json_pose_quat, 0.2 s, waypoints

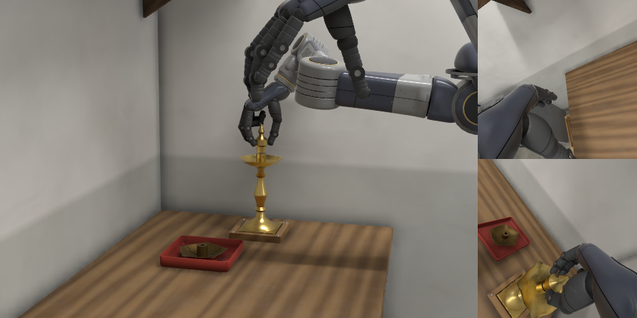R 458 -558 231, 0 -1 -100, 100 5 0, 25, tips 16 25 124, 24 65 126, 6 65 126, -10 40 66, -21 39 60. L 501 327 445, 0 0 -100, -100 0 0, 96, tips 15 12 123, 21 -106 124, 4 -106 125, -13 -107 122, -28 -104 102. Base. Camera 637 1105 528, -7 -98 -20, -100 7 1
{"right": {"position": [0.458, -0.558, 0.231], "rotation": [0.005, 0.690, 0.723, -0.003], "gripper": 0.025, "thumb": [0.016, 0.025, 0.124], "index": [0.024, 0.065, 0.126], "middle": [0.006, 0.065, 0.126], "ring": [-0.010, 0.040, 0.066], "little": [-0.021, 0.039, 0.060]}, "left": {"position": [0.501, 0.327, 0.445], "rotation": [0.001, 0.707, -0.707, -0.001], "gripper": 0.096, "thumb": [0.015, 0.012, 0.123], "index": [0.021, -0.106, 0.124], "middle": [0.004, -0.106, 0.125], "ring": [-0.013, -0.107, 0.122], "little": [-0.028, -0.104, 0.102]}, "base": [0.000, 0.000, 0.000]}

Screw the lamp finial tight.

{"right": {"position": [0.457, -0.557, 0.230], "rotation": [0.001, 0.690, 0.723, -0.002], "gripper": 0.008, "thumb": [0.018, 0.049, 0.117], "index": [0.022, 0.056, 0.123], "middle": [0.005, 0.056, 0.122], "ring": [-0.010, 0.040, 0.063], "little": [-0.020, 0.039, 0.057]}, "left": {"position": [0.501, 0.328, 0.445]}}
